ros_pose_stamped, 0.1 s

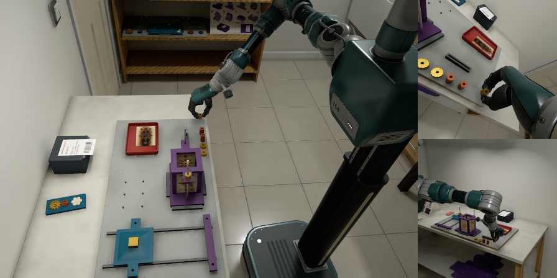R 402 -391 71, 0 0 -100, 99 -11 0, 11, tips 14 33 124, 23 60 125, 7 59 124, -10 41 58, -21 40 53. Base. Camera 609 552 916, -18 -68 -71, -98 20 6
pose: {position: {x: 0.4024, y: -0.3907, z: 0.0714}, orientation: {x: -0.745, y: -0.667, z: 0.000, w: 0.002}}
gripper: {position: 0.0108}
thumb: {thumb_x: 0.0145, thumb_y: 0.0333, thumb_z: 0.1235}
index: {index_x: 0.0233, index_y: 0.0595, index_z: 0.1248}
middle: {middle_x: 0.0066, middle_y: 0.0586, middle_z: 0.1245}
ring: {ring_x: -0.0097, ring_y: 0.0411, ring_z: 0.0583}
little: {little_x: -0.0213, little_y: 0.0405, little_z: 0.0531}
base: {forward: 0.0000, left: 0.0000, turn_left: 0.000}

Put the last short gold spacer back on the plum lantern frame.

pose: {position: {x: 0.4150, y: -0.3607, z: 0.1139}, orientation: {x: -0.744, y: -0.668, z: 0.000, w: 0.003}}
gripper: {position: 0.0000}
thumb: {thumb_x: 0.0155, thumb_y: 0.0393, thumb_z: 0.1225}
index: {index_x: 0.0226, index_y: 0.0561, index_z: 0.1238}
middle: {middle_x: 0.0065, middle_y: 0.0564, middle_z: 0.1235}
ring: {ring_x: -0.0097, ring_y: 0.0414, ring_z: 0.0576}
little: {little_x: -0.0214, little_y: 0.0415, little_z: 0.0518}
